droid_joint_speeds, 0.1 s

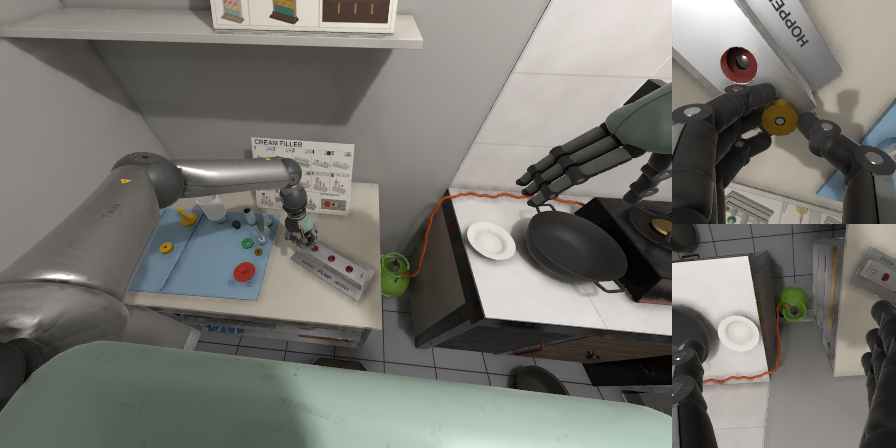R joints 170 46 -146 116 -84 47 46, 410 -343 1360, 0 0 -100, 0 100 0, 126, tips 0 -75 145, 23 74 147, 0 74 147, -23 74 147. L joints 79 27 -107 77 -66 -5 71, 565 176 904, 0 0 -100, -34 94 0, 26, tips 0 19 145, 23 -15 146, 0 -24 147, -23 -17 146. Torso joints 885. Base. Camera 129 7 1603, 60 6 -80, 10 -99 0

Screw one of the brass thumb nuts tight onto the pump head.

[0.00, 0.00, 0.00, 0.00, 0.00, 0.00, 0.00, 0.00, 0.000, 0.000, 0.000, 0.000, 0.000, 0.000, 0.000, 0.000, 0.000, 0.000, 0.000, 0.000, 0.20, -0.06, -0.35, 0.06, 0.22, 0.17, -2.02, 0.91, 0.000, 0.000, 0.000, 0.000, 0.000, 0.000, 0.000, 0.000, 0.000, 0.000, -0.021, 0.000, 0.000, 0.000, 0.000, 0.00]
